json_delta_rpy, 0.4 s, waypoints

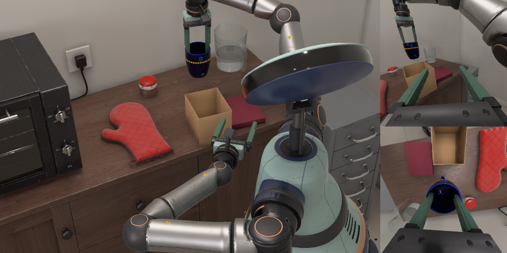R 440 -471 1011, 0 1 -100, 86 51 1, 52. L 236 -215 950, 4 -100 -4, -100 -4 1, 80. Camera -105 1175 2086, 26 -74 -62, -95 -31 -3

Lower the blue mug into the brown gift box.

{"right": {"position": {"x": -43.5, "y": 76.6, "z": 15.0}, "rotation": {"roll": -0.1, "pitch": -0.1, "yaw": 0.0}, "grip": 1.00}, "left": {"position": {"x": -0.3, "y": 0.2, "z": 0.1}}}
